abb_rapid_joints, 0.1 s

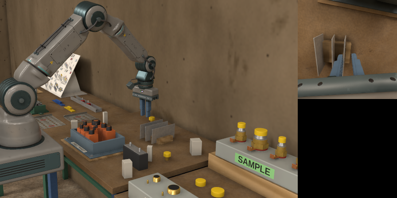R joints 2 42 12 91 -9 46 -2, 625 71 115, 3 3 -100, -27 96 3, 20. Torso joints 575. Base. Camera -293 -1347 629, 53 81 -26, 84 -55 1
MoveAbsJ [2.0,41.8,12.3,91.2,-8.9,46.2,-2.3], vmax, fine, tool0;
g_MoveTo 19.6;
Set_torso [574.8];
Set_base [0.0,0.0,0.0];

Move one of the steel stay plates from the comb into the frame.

MoveAbsJ [-0.3,44.8,9.5,85.8,-8.3,49.4,3.9], vmax, fine, tool0;
